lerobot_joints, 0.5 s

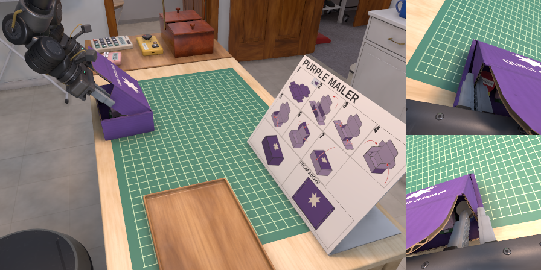R joints 111 -13 -134 136 -78 -36 74, 459 -124 132, 64 -10 -76, -21 -98 -6, 15. L joints 101 4 -122 126 -74 -46 29, 504 79 122, 65 -11 -76, -11 -99 6, 2. Torso joints 774. Base. Camera 259 -1010 624, 41 70 -58, 86 -51 0
{"right_j1.pos": 111.3, "right_j2.pos": -13.2, "right_j3.pos": -134.4, "right_j4.pos": 135.7, "right_j5.pos": -77.9, "right_j6.pos": -36.2, "right_j7.pos": 74.2, "right_grip.pos": 14, "left_j1.pos": 101.5, "left_j2.pos": 4.3, "left_j3.pos": -121.6, "left_j4.pos": 126.3, "left_j5.pos": -73.9, "left_j6.pos": -46.5, "left_j7.pos": 29.3, "left_grip.pos": 2, "t1.pos": 773.9, "forward.pos": 0.0, "left.pos": 0.0, "turn_left.pos": 0.0}

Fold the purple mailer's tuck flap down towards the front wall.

{"right_j1.pos": 121.2, "right_j2.pos": 4.0, "right_j3.pos": -128.5, "right_j4.pos": 143.3, "right_j5.pos": -65.5, "right_j6.pos": -28.4, "right_j7.pos": 54.3, "right_grip.pos": 8, "left_j1.pos": 100.9, "left_j2.pos": 5.2, "left_j3.pos": -121.2, "left_j4.pos": 125.5, "left_j5.pos": -72.7, "left_j6.pos": -45.8, "left_j7.pos": 26.9, "left_grip.pos": 0, "t1.pos": 773.8, "forward.pos": 0.1, "left.pos": 0.0, "turn_left.pos": 0.0}
